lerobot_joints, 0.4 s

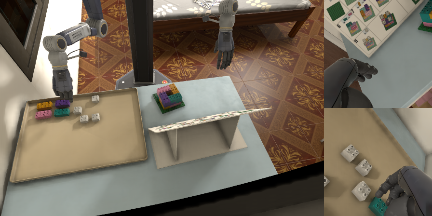R joints 12 13 8 94 14 -73 -40, 504 -303 79, 3 -15 -99, 96 28 -1, 23, tips 15 21 125, 15 73 126, 6 44 74, -10 40 66, -21 39 60. L joints 106 101 -136 117 35 -10 51, 303 411 132, 0 0 -100, -100 0 0, 96, tips 15 12 123, 21 -106 124, 4 -106 125, -12 -107 122, -28 -104 102. Torso joints 609. Base. Camera 1063 81 836, -55 4 -84, 2 100 4
{"right_j1.pos": 12.5, "right_j2.pos": 13.3, "right_j3.pos": 8.2, "right_j4.pos": 93.5, "right_j5.pos": 14.1, "right_j6.pos": -73.1, "right_j7.pos": -40.3, "right_grip.pos": 23, "right_thumb_x.pos": 14.6, "right_thumb_y.pos": 20.7, "right_thumb_z.pos": 124.7, "right_index_x.pos": 14.6, "right_index_y.pos": 72.8, "right_index_z.pos": 125.7, "right_middle_x.pos": 6.4, "right_middle_y.pos": 43.7, "right_middle_z.pos": 73.9, "right_ring_x.pos": -9.9, "right_ring_y.pos": 40.4, "right_ring_z.pos": 65.9, "right_little_x.pos": -21.0, "right_little_y.pos": 38.8, "right_little_z.pos": 59.7, "left_j1.pos": 106.2, "left_j2.pos": 101.5, "left_j3.pos": -136.2, "left_j4.pos": 117.3, "left_j5.pos": 35.1, "left_j6.pos": -10.4, "left_j7.pos": 51.4, "left_grip.pos": 100, "left_thumb_x.pos": 15.0, "left_thumb_y.pos": 12.2, "left_thumb_z.pos": 123.0, "left_index_x.pos": 21.1, "left_index_y.pos": -106.0, "left_index_z.pos": 124.1, "left_middle_x.pos": 3.8, "left_middle_y.pos": -106.3, "left_middle_z.pos": 125.3, "left_ring_x.pos": -12.5, "left_ring_y.pos": -106.9, "left_ring_z.pos": 121.5, "left_little_x.pos": -28.1, "left_little_y.pos": -104.4, "left_little_z.pos": 102.2, "t1.pos": 609.0, "forward.pos": 0.0, "left.pos": 0.0, "turn_left.pos": 0.0}

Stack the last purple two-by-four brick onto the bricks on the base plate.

{"right_j1.pos": 16.2, "right_j2.pos": 13.3, "right_j3.pos": 11.0, "right_j4.pos": 89.7, "right_j5.pos": 10.9, "right_j6.pos": -66.7, "right_j7.pos": -40.8, "right_grip.pos": 23, "right_thumb_x.pos": 13.9, "right_thumb_y.pos": 20.4, "right_thumb_z.pos": 124.6, "right_index_x.pos": 14.5, "right_index_y.pos": 72.4, "right_index_z.pos": 125.7, "right_middle_x.pos": 6.3, "right_middle_y.pos": 44.0, "right_middle_z.pos": 73.6, "right_ring_x.pos": -10.0, "right_ring_y.pos": 40.5, "right_ring_z.pos": 65.7, "right_little_x.pos": -20.6, "right_little_y.pos": 38.8, "right_little_z.pos": 59.6, "left_j1.pos": 106.1, "left_j2.pos": 101.5, "left_j3.pos": -136.2, "left_j4.pos": 117.3, "left_j5.pos": 35.1, "left_j6.pos": -10.4, "left_j7.pos": 51.4, "left_grip.pos": 100, "left_thumb_x.pos": 15.0, "left_thumb_y.pos": 12.0, "left_thumb_z.pos": 123.1, "left_index_x.pos": 21.1, "left_index_y.pos": -105.7, "left_index_z.pos": 124.2, "left_middle_x.pos": 3.8, "left_middle_y.pos": -106.2, "left_middle_z.pos": 125.4, "left_ring_x.pos": -12.6, "left_ring_y.pos": -106.9, "left_ring_z.pos": 121.5, "left_little_x.pos": -28.2, "left_little_y.pos": -104.4, "left_little_z.pos": 102.2, "t1.pos": 609.0, "forward.pos": 0.0, "left.pos": 0.0, "turn_left.pos": 0.0}
